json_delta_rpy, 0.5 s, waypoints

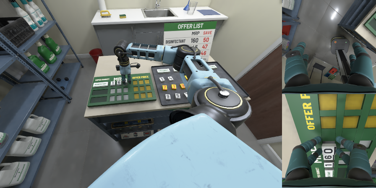R 522 -269 54, 0 0 -100, -83 56 0, 35, tips 19 -26 131, 19 25 131, -19 26 131, -19 -26 131. L 472 272 277, 0 0 -100, 0 -100 0, 112, tips 19 66 131, 19 -66 131, -19 -66 131, -19 66 131. Base. Head -40 54. Camera 110 -47 529, 44 -37 -81, -64 -77 0

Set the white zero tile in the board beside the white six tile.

{"right": {"position": {"x": 0.7, "y": -1.6, "z": -9.7}, "grip": 0.34, "thumb": {"thumb_x": 0.0, "thumb_y": -1.2, "thumb_z": 0.0}, "index": {"index_x": 0.0, "index_y": 2.0, "index_z": 0.0}, "middle": {"middle_x": 0.0, "middle_y": -5.0, "middle_z": -0.9}, "ring": {"ring_x": 0.0, "ring_y": 6.7, "ring_z": -1.2}}, "left": {"position": {"x": -0.1, "y": 0.0, "z": 0.1}, "rotation": {"roll": 0.1, "pitch": -0.1, "yaw": 0.0}}, "base": {"forward": -0.1, "left": -0.1, "turn_left": 0.0}}
